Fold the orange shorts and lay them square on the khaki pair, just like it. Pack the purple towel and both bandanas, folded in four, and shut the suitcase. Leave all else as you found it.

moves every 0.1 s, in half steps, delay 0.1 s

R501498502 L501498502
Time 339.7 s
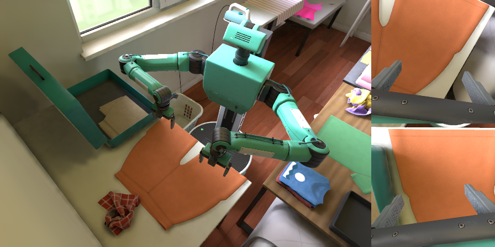C551 R483756458500600501584500445110e430712533 L544732375500600500584500446110e636689374

R495478512498502501500 L506484513
R485446528498508501500 L513460528
R476422540498512501500 L519442542
R475418544498512501500 L520438546
R473420543498512501500 L519440544
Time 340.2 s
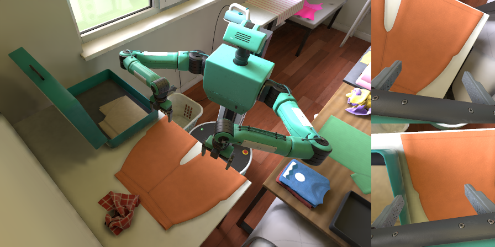C551 R479744464499600500580500440110e430709538 L546724382500600500584500446110e637686374

R473420543498512501500 L519442542
R475418542500510503500 L519442544e503466510
R475418542500510503500e505470537 L520440546e506456513
R475418542498512501500 L520440546e509442521
R475418544498512501500e509466539 L520440543e507446521
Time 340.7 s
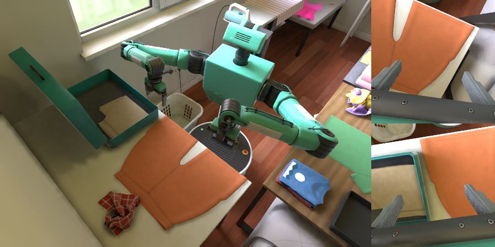C551 R472723475498600498574500433110e431701550 L551709393500600500584500446110e639678377

R476422543500512503500e508468535 L519442542
R476424540500512503500e510466534 L518444540500500500500
R478428536498510501500e515454540 L516448538e505454522
R480432535498510501500e520444546 L517450536e509448526
R481434534498510501500e525442546 L518452537e507460521
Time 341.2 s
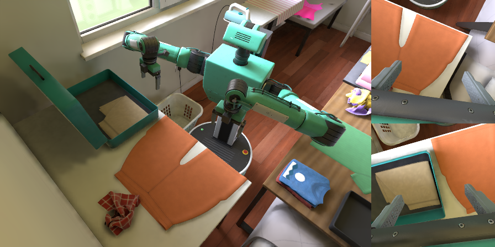C551 R465703485497600497567500425110e434692561 L555694403500600500584500446110e642665382

R483438532500508503500e526444544 L518456534e500474516
R481438531500508503500e530444545 L516456531
R481438531498508501500e534444544 L514456530500500500500
R481436534498510501500e537444545 L515454534
R481434537500510503500e541442544 L517452536e501468520
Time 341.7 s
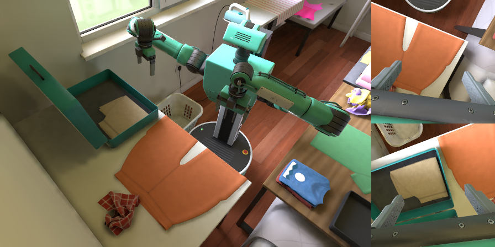C551 R460688493496600496561500421110e441677574 L558683412500600500584500446110e643657387

R486448527500508503500e534454532 L513464528e504472520
R496474514e517478514 Le502486512
L503496500
hold
hold
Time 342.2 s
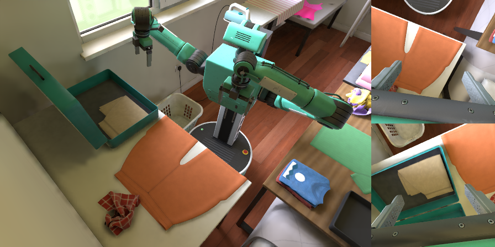C551 R457679498495600496557500418110e447669580 L560677416500600500584500446110e644651391

R504498502
hold
R507496502 L505498503
L507498502
hold
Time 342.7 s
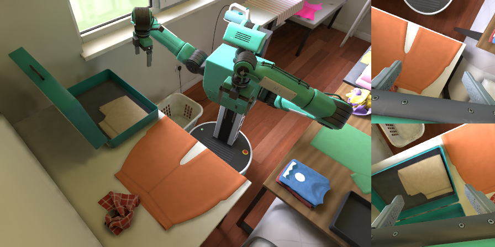C551 R457679498494600496557500418110e447669580 L560677417500600500584500446110e644651391

hold
hold
R487494497493504511500 L488494489491504508500
R474488493487508521500e494512502 L472488476479508515500
R466484494485510528500e492518499 L466486471473510520500
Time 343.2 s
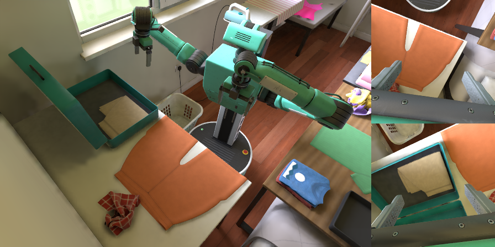C551 R455679497489599493555500417110e447669581 L558676415496600496583501444110e644651391

R465484495485512528500e490520498 L466486471473510520500
R465484495483512527500e492520499 L467486470475510520500
R466484494483512527500e489522499 L466484471475510520500
R468484496485512528500e489522496 L467486473475510520500
R469484497486510527500e490522498 L468486474476508518500
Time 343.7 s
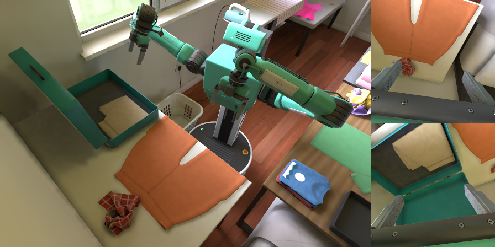C551 R446675496464592482546500411110e445675581 L549672407478594474577501437110e644650391

R480488498491506518500 L483490483485506513500
L496494495494502505500
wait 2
L503500500
hold
R503498500 L502500499
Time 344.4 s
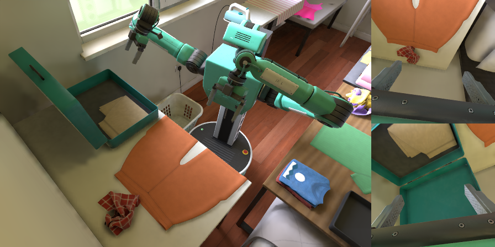C551 R442674495455587479543500410110e444677580 L545671404471589466575500434110e644650391

L502502499
hold
R503498500
hold
hold
L523502496501486502500
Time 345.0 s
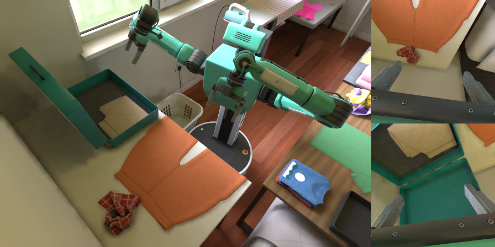C551 R442674495455587479543500410110e444677580 L545672404471589466575500434110e644650391

L542506491504472502500
L551508489505466503500
L551510489505466503500
L551510489506466501500e532498507
L548508489506466501500
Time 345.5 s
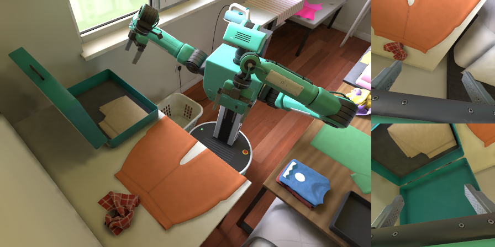C551 R442674495455587479543500410110e444677580 L554673402477590463588503452110e650651392

L548508492504468502500
L549510490504468502500
L551508489506466501500
L549508490507466502500
L548510492507466502500e536496515
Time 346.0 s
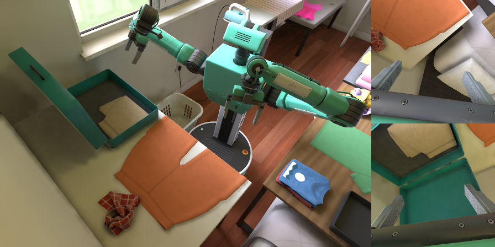C551 R442674495455587479543500410110e444677580 L566676399487592462598506481110e658651393

L548510492506468501500e540486524
L549508493504468502500e537492519
L549508493504466502500e532504510
L549510490506466501500e528510505
L548510489506468501500
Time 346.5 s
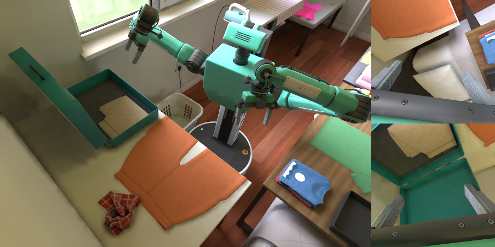C551 R442674495455587479543500410110e444677580 L578679397497593465599508512110e668651397

L548508492504466502500
L549510493504466502500
L549510493507466502500
L549510493507468502500
L546508493506468501500
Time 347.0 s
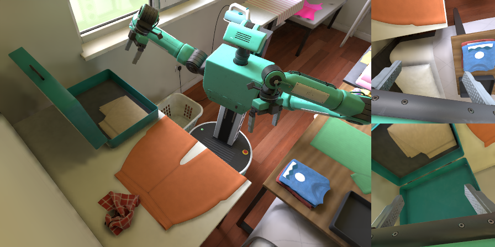C551 R442674495455587479543500410110e444677580 L590682394506595470591508542110e676654399

L546508493504466502500
L546508493504466502500
L547510494506466501500e533516509
L547510494506466501500
L546508493504468502500
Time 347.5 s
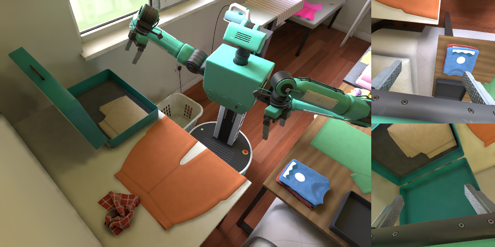C551 R442674495455587479543500410110e444677580 L601684392512597477576506565110e684659400

L546508493504468502500e533518512
L547510494507466502500e532508520
L546508496507466502500e535504526
L545508494504466502500e535504526
L545508494504468502500e532504526
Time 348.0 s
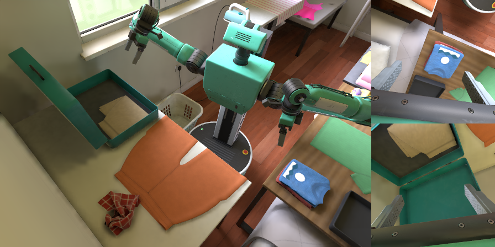C551 R442674495455587479543500410110e444677580 L614687390516598488550503587110e693663405

L542508494506470501500e530504524
L529506497503480500500e518502516
hold
hold
hold
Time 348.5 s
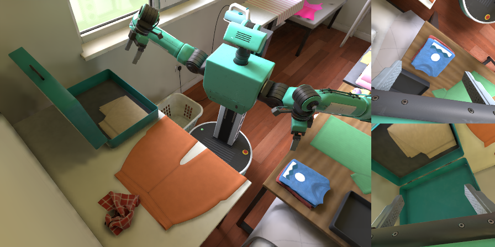C551 R442673495455587479543500410110e444677580 L622689389517598494531500595110e699664410

hold
L501498502
L500496503
hold
hold
hold
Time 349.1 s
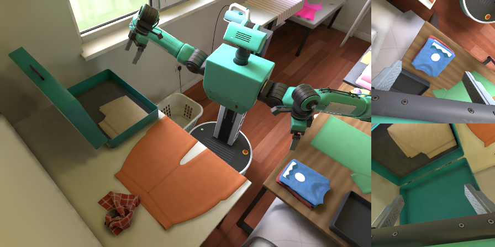C551 R442674495455587479543500410110e444677580 L621689389517598494531500595110e698663409

R484508503499514498500
R467518504499526498500e500500500
R459524503500532497500e502496499 L501498502
R460522505500532497500e502494499
R461522503499532496500e500496497
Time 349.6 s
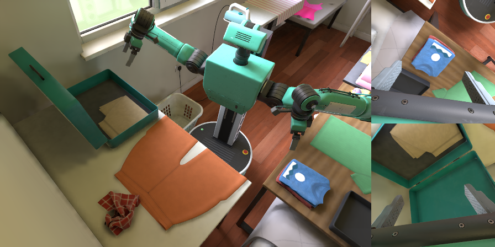C551 R436677495453587486529500404110e444677580 L621689389517598494531500595110e698663409

R463522505497532497500e500496497
R461522503499532498500e501492494
R461520503500530497500e499492493
R461522503500530497500e498494491
R463522505500532497500e497494490
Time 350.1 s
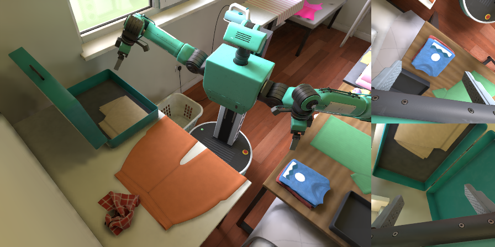C551 R425684496454589500497499400110e444676579 L621689389517598494531500595110e698663410

R463522505499532498500e497492487
R461522503499532498500
R463522502499532498500
R464522504500530497500
R464522504500530497500
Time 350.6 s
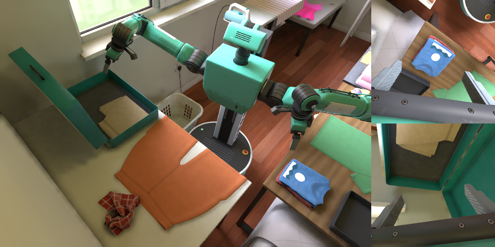C551 R414690497458590513468499405110e443675576 L621689389517598494531500595110e699663410

R466520502500530497500
R478512502499518498500
hold
R503496503498500501500
R504496502
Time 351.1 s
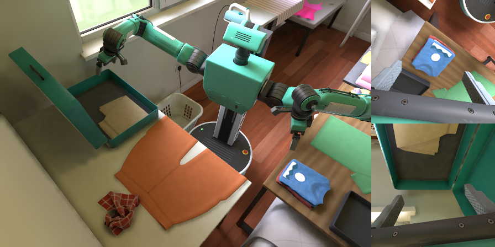C551 R408694497462591520453500412110e442674573 L621689389517598494531500595110e699663410

hold
B501500500
B509500500
B523500500
B534500500
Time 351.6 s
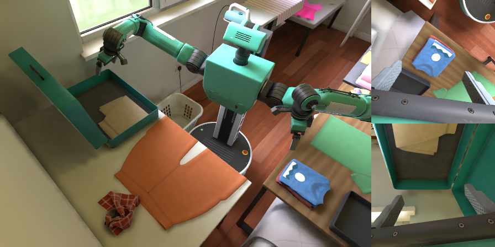C551 R408693496462590519453499412110e441674572 L621689388517598494531501595110e698663409

B536500500
B526500500
hold
hold
hold
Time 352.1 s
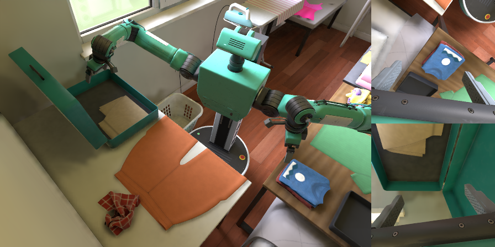C551 R399695483463590520453500412110e434674561 L612690375518598495531500595110e690663397

hold
hold
hold
hold
hold
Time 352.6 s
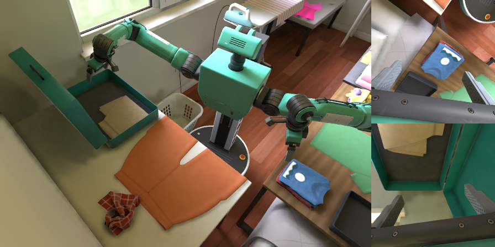C551 R400694484462590520453500412110e434674561 L613689376517598494531500595110e691663397

hold
hold
R522506479500492500497 L492514499501514502497e494512487
R541512458500482500493 L483528498504530502493e492524475
R553514448500478500500 L481536495505536503500
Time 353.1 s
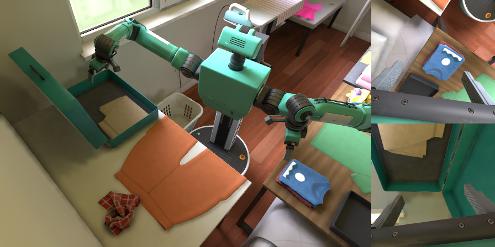C551 R403695482461591518457499410103e434674561 L612691377516598493537500593103e690664397

R552516449500478500497 L481538495505536503497
R550516451500480500500 L479536497505536503500
R550514451500480500497 L477534498505536503497
R550516451499478498500e503476469 L477534498504536505500
R550516451499478498496 L479536497504536505496
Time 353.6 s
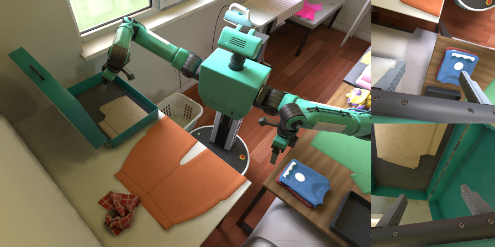C551 R416699468458590511475500403097e434669554 L606701375511599494566497575097e689669392

R550514451500478500500 L480534498505536503500
R552516449500478500497 L479534499504536502497
R550516448500478500500 L477534498504536502500e491504489
R550516451499480498497 L477534498505536503497e492504491
R550514451499480498500 L479534499504536505500
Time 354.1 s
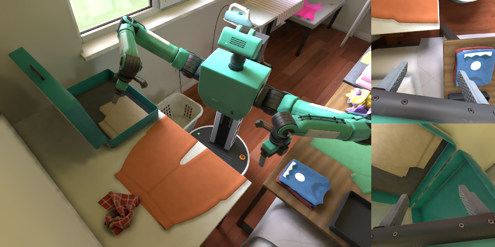C551 R429704454457590502494500400087e434664545 L600710374507600494587497550087e687672389

R550514451500478500497e506478454 L479536499504534505497
R550516451500478500500e507476452 L477534498505534503500
R552516449500478500496 L477534498505536503496
R550516451499480498500 L479534499505536503500
R550516451499480498497 L479534499505536503497
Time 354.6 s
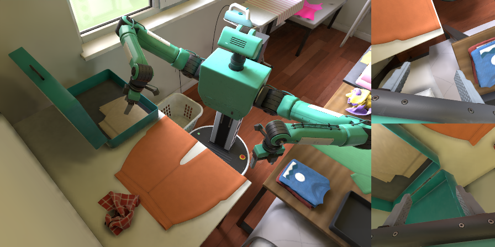C551 R442708441457590494514500401080e436658534 L594720373502600497598498519080e685674386

R550514451500478500500 L477534498503536503500
R550516448500478500500e512486443 L479534499503534503500
R547528438500482500500e513488432 L488534505503528503500
R542538426499486498496e515492418 L498532510501522502496
R540542420499486498500 L500532513500518500500
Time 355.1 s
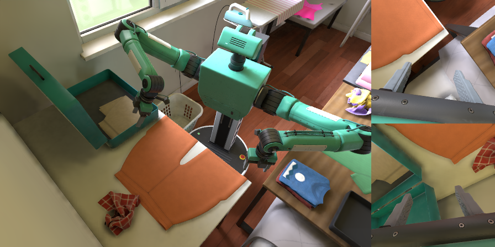C551 R455714425459590487531500405073e438655519 L589729373500600500600500490073e682677382

R539544418500486500500 L500532513500516500500
R539544418498486501500 L499532514500516500500
R540544417498488501496 L500532513500518500496
R540542420497488500500e528514415 L500532513500518500500e497506497
R540542420499486498500 L500532513500516500500e497504497
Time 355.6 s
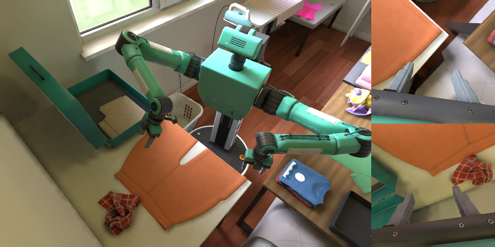C551 R465726403461590483541501409069e443656496 L589738376500600500597500474069e682680381

R539542418498486501500 L499532514500516500500
R539544418498486501496 L499532514500518500496
R539544418497486500500 L500532513500518500500
R540542420499486498500 L500532513500516500500
R540542420498486501500 L500532516500516500500
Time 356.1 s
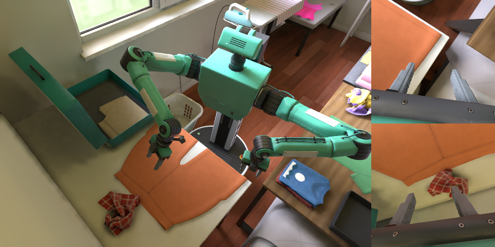C551 R476738381463590478552500415065e451663474 L589747379500600500591500460065e681683380

R539542418498486501496 L499532514500518500496
R539544418497488500500e548540429 L499532514500518500500
R537542420497488500500 L499532514500518500500
R539542418498486501500 L499532514500518500500
R539542418498486501496 L499532514501516502496e495506494
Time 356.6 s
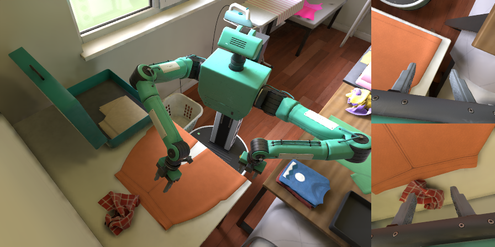C551 R486750359466590474562500421061e463673456 L589756382500600500584500446061e680686378

R539542418498486501500 L500532513500516500500e492504494
R537542420498486501500 L499532514500518500500
R537542420497486500500 L499532514500518500500e494522489
R534538425497488500500 L497528513500516500500e498530488
R523522452 L499518508498510501500e498520494
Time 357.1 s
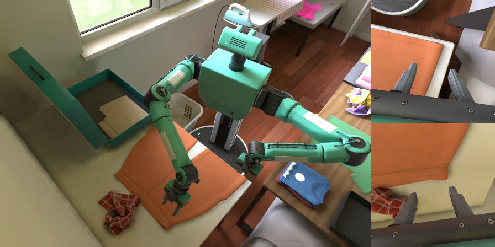C551 R497762337469590469571500429057e479687440 L589765384500600500574500433057e679688377

R507506484498496501497 L499506506498504501497e499508498
R497496503498498501497 L499496506500500500497
hold
hold
R498498501
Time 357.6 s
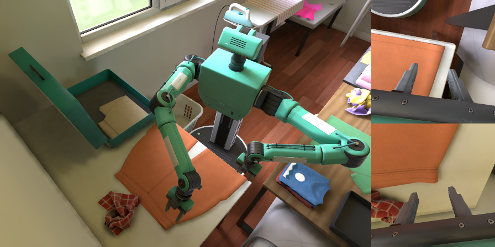C551 R499764333470590468573500431054e485693436 L589767385500600500572500431054e679691376

hold
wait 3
R497496503 L498498501
R495496504 L497498503
hold
R498498504
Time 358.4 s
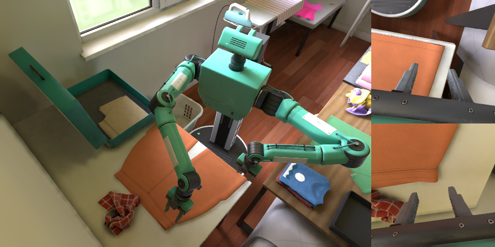C551 R498764333470590468573500431054e485692437 L589767385500600500572500431054e678691376

hold
hold
R494518499 L501516504
R489538496 L501534504
R486550493 L501542504
R486550493 L501542504
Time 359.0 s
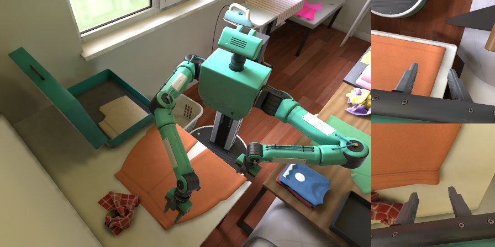C551 R497768333470590468573500431054e485695436 L589771385500600500572500431054e678692375

R488548495499502498500 L502542506498500501500
R488546495 L502540506
R492534496 L501530504e493522495
R496522501 L500520503e496520495
R500514503 L500516503e497520497
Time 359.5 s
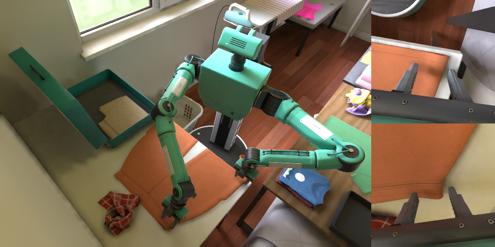C551 R494780330470590469572500431054e487704434 L589781386500600500572500431054e676697374

R501512504 L498514501e496508495
Le497504497
R500500503
hold
hold
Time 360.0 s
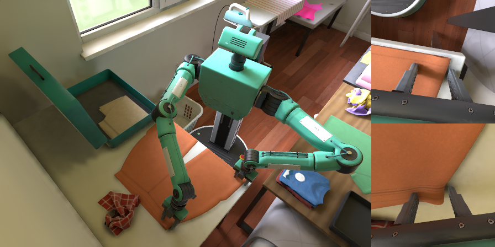C551 R494783331470590468572500431054e487706434 L589784386499600500572500431054e676699373

R500500503500500500493 L501502502499500498493
hold
hold
hold
R500500503499500498490 L500502500500500500490
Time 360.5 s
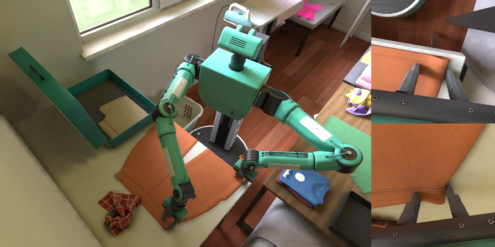C551 R494783331469590469572500431047e487706434 L589784386500600500572500431047e676699373

R500500503499500498490 L500502500500500500490
hold
L501502502
R500500500500500500490 L501502502499500498490
R500500500500500500490 L501502502499500498490
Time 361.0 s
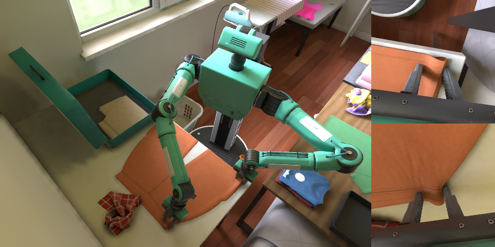C551 R494783331470590468572500431037e487706434 L589784386499600500572501431037e676699373

R501500502 L501502502499500498490
R500500503499500498504 L501502502499500498504
hold
R500500503
hold
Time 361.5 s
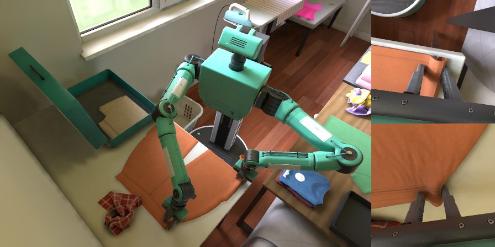C551 R494783330470590468572500431032e487706434 L589784386499600500572501431031e676699373

R500500503500500500490 L501502502499500498490
R500500503500500500490 L501502502499500498490
R500500503500500500490 L501502502500500500490
hold
L500502500499500498490
L500502500499500498490
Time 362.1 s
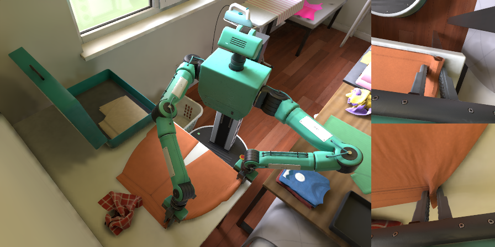C551 R494783331469590468572500431014e487706434 L589784386499600500572501431022e677700373

L501502502499500498496
hold
R500500500499500498503
R500500500499500498493 L500502503502500499493
R500500503500500500491
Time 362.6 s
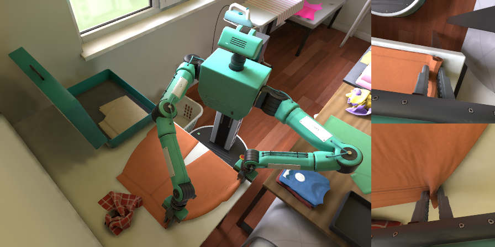C551 R494783331470590468572500431017e487706434 L589784386499600500572500431014e676699373

hold
hold
hold
L501502502
hold
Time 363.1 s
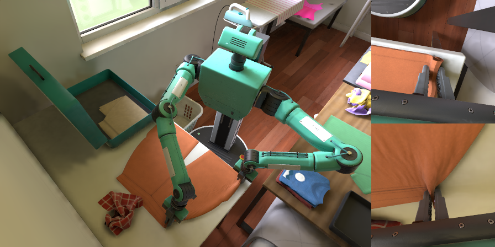C551 R494783330469590468572500431006e487706434 L589784386499600500572501431011e676699373

hold
R497500503500500500495 L501504502499500498494
hold
L501504502500500500495
L501504502500500500495
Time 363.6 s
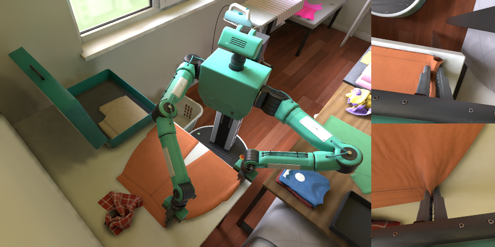C551 R494783331470590468572500431004e487706434 L589784386500600500572500431010e676699373

L501506502500500500495
hold
hold
hold
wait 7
R514496491 L516500492
